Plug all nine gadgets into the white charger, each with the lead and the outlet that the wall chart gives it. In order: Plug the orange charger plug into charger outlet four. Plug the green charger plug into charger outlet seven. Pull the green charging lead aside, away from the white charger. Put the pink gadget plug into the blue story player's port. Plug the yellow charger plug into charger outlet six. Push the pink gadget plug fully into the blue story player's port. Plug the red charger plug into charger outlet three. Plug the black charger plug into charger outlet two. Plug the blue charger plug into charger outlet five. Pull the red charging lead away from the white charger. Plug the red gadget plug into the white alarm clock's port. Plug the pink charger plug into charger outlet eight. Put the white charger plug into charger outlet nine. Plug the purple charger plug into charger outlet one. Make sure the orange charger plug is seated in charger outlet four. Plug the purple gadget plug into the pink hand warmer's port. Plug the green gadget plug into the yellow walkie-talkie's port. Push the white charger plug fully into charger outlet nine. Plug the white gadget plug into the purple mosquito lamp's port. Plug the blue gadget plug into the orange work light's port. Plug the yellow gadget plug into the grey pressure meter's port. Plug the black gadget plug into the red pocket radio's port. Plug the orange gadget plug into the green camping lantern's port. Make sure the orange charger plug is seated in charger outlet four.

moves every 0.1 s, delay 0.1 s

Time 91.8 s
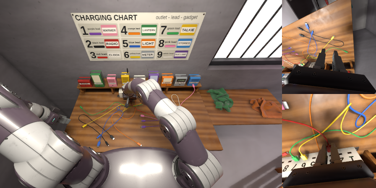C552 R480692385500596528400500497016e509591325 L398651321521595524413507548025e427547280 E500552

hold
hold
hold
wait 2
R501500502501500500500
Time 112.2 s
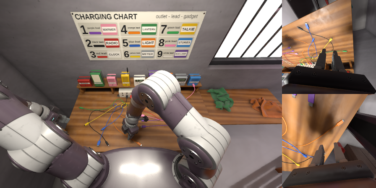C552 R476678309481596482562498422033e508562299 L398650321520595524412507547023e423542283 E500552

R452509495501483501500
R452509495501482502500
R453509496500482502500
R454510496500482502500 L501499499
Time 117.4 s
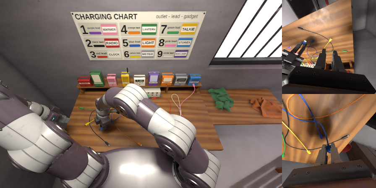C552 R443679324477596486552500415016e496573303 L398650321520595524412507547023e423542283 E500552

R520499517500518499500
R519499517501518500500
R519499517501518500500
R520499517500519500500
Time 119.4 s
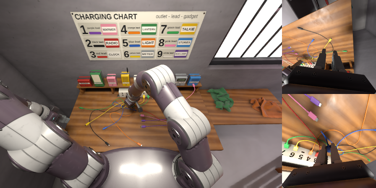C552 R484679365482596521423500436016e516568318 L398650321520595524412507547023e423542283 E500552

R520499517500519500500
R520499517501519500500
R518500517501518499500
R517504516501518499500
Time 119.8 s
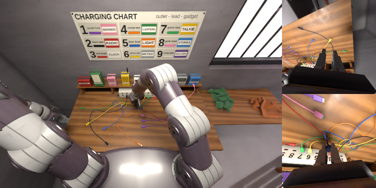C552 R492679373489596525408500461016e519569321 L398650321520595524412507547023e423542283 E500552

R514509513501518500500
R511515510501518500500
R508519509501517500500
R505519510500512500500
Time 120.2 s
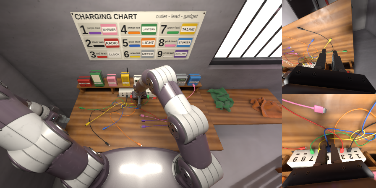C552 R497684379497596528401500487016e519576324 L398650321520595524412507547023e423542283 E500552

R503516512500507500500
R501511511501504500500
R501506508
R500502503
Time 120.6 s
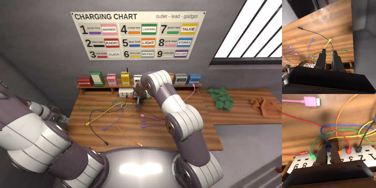C552 R498691384500596528400501498016e518583327 L398650321520595524412507547023e423542282 E500552

R500500500
hold
R501499499
hold
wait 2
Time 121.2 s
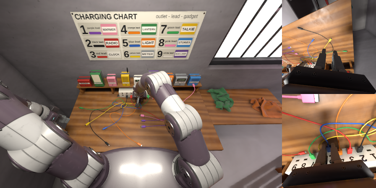C552 R498691385500596528400501497016e518583328 L398650321520595524412507547023e423542283 E500552

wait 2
R501500503501500501500
R501500506502500501500
R501500508503500500500
R501500510503501500500
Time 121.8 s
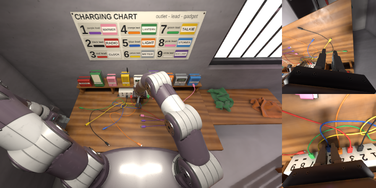C552 R498691388499595530400500497016e518585328 L398650321520595524412507547023e423542283 E500552

R500500510
R500499509
R501499507
R501498508
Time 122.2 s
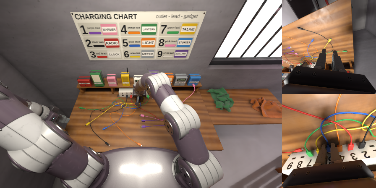C552 R498692391500595531400500498016e518587330 L398650321520595524412507547023e423542283 E500552

R501498509
R500497509
hold
hold
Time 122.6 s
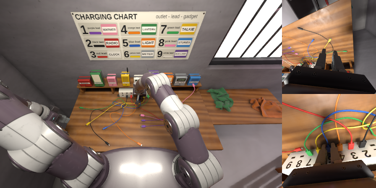C552 R498692393500595530400500498016e519588331 L398649321520595524412507547023e423542283 E500552

hold
hold
R501498501501500501500
R501499498500500501500
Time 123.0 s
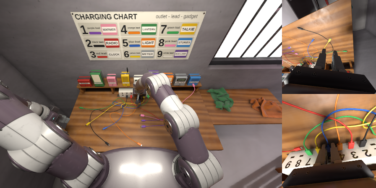C552 R498692393499595530400500498016e519588331 L398650321520595524412507547023e423542283 E500552

R501499497
hold
hold
R501499497500500500510
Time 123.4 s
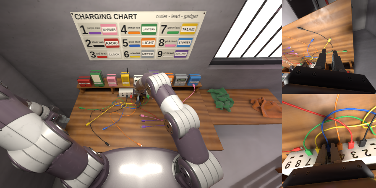C552 R498692392499595530400499498016e519587330 L398650321520595524412507547023e423542282 E500552

hold
hold
hold
hold
hold
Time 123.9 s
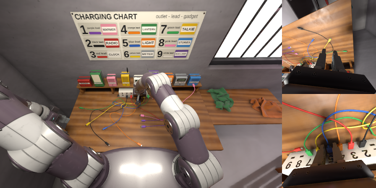C552 R498692392499595530400500498026e519587330 L398650321520595524412507547023e423542283 E500552

R501495497
R501490494500500500496
R503483491499498500500
R508476490499496500492
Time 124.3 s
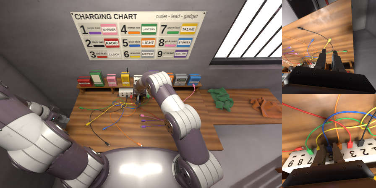C552 R498688390499595530400500497022e519583328 L398650321520595524412507547023e423542282 E500552

R520477492498493500500
R531481495496490499500
R542489498495488499500
R548495500495487499500
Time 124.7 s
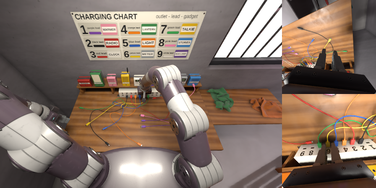C552 R510680388495597525402500483018e528574328 L398650321520595524412507547023e423542283 E500552

R551498500496487499500
R550499499496488499500 L501499499
R550499499496488498500
R550500500496488498500
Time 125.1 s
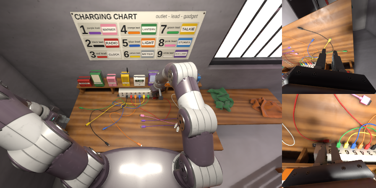C552 R532679389493598518407500464018e542573330 L398650321520595524412507547023e422542283 E500552

R550502499496487498500
R546504499497487498500
R538512499497488497500
R527520499497489497500
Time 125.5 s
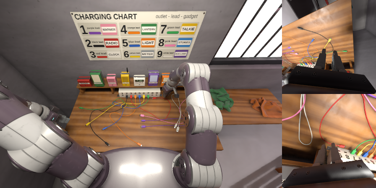C552 R551682389492599511416500446018e553577333 L398650321520595524412507547023e422542283 E500552

R516520500498492498500
R507516500499495499500
R502509499
R500502499500499499500
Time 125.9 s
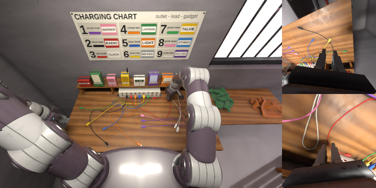C552 R556690389493599508421499439018e556584335 L398650321520595524412507547023e422542282 E500552

hold
R500499499
hold
hold
R501504499501500500497
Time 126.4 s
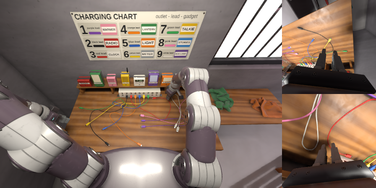C552 R556690389494599508421500439018e556584335 L398650321520595524412507547023e422542283 E500552

R502510499501500500496
R502515499
R502517500500501500500
R501513499
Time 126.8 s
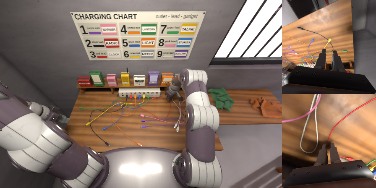C552 R556696389494599508421500439014e556589337 L398650321520595524412507547023e422542283 E500552

R500507498
R500502499
hold
hold
R501499499500500500486
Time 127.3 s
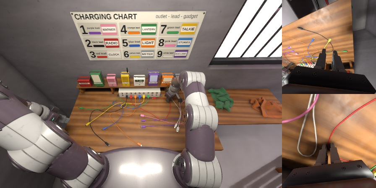C552 R556698389494599508421500439014e556590337 L398650321520595524412507547023e422542283 E500552

hold
hold
hold
hold
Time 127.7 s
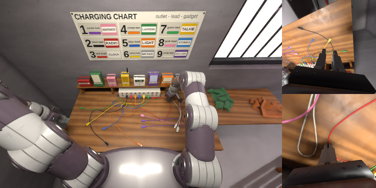C552 R556698389494599508421500439003e556590337 L398650321520595524412507547023e422542283 E500552

hold
hold
hold
R500496497500498500500
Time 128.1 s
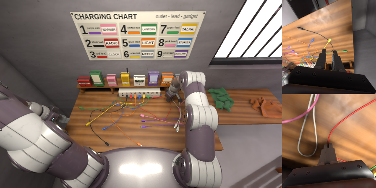C552 R556698389494599508421500439003e556590337 L398650321520595524412507547023e422542283 E500552

R499493494500495500500
R500491489500490500500
R501492485500486501500
R501494483500484501500
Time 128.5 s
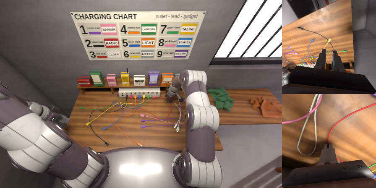C552 R556695386493599508428501430003e557585335 L398650321520595524412507547023e422542282 E500552

R502498483500483500500
R502499484500482500500e503492499 Le500499500
R501499483499483500500
R502500483500483500500
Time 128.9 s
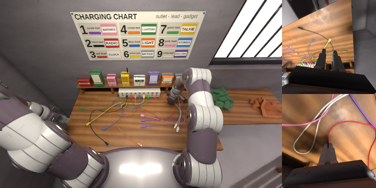C552 R557695379491599506449500414003e558581334 L398650321520595524412507547023e422542283 E500552

R502500483500482500500
R502500482499482500500
R502501483499483500500
R502503483500483500500
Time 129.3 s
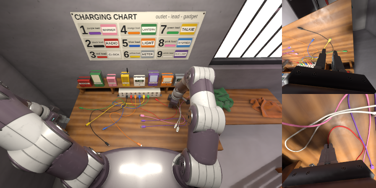C552 R558695371490599503475500403003e559579332 L398650321520595524412507547023e422542283 E500552

R501505482500485500500
R501505487500490500500
R501504491500494500515
R501502495500497500500
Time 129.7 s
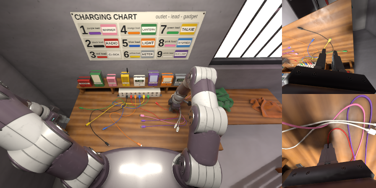C552 R558698365489599501494500400003e560580332 L398650321520595524412507547023e422542283 E500552

hold
hold
hold
hold
R500495499
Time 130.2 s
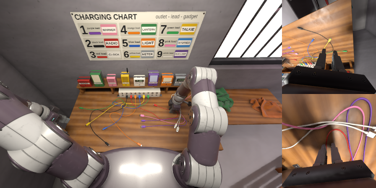C552 R558698365489599501496500400018e560580332 L398650321520595524412507547023e422542283 E500552

R499489499500500500505
R496480501500502501500
R491473503500505503509
R482469507500508505500
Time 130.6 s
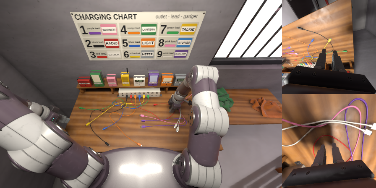C552 R557692365488599501493500400029e559574329 L398650321520595524412507547023e422542283 E500552

R474471511501512506500
R466481514501514507500
R462494516501515508500
R463508516502514508500
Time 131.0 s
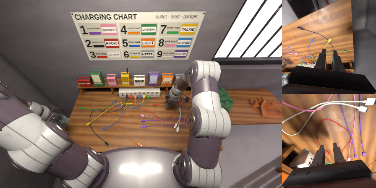C552 R544682371480598505475500403029e552569328 L398650321520595524412507547023e422542283 E500552

R468517514502513507500
R478517509502510505500
R487513505502506503500
R494507502502503502500
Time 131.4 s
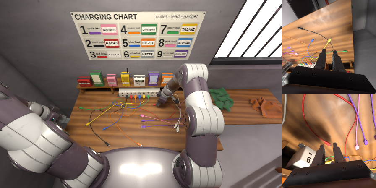C552 R531688376474596511459500409029e548576331 L398650321520595524412507547023e422542283 E500552

hold
R501499500
hold
hold
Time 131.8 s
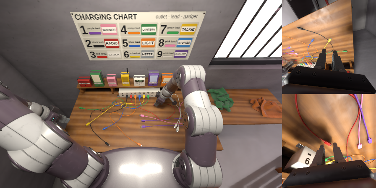C552 R530690376473595513457500410029e548577331 L398650321520595524412507547023e422542283 E500552

R500499499500498500500
R500499500500495500500
R501498501500491500500
R501497501500487500500
R501498501500485501500
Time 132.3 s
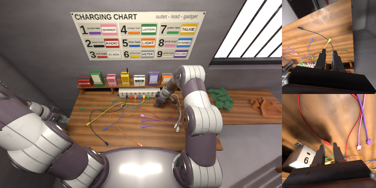C552 R530689377472595510467500406029e548577332 L398650321520595524412507547023e422542283 E500552

R501498501500485501500
R500498502500485500500
R500499502500484500500
R500500502500484500500
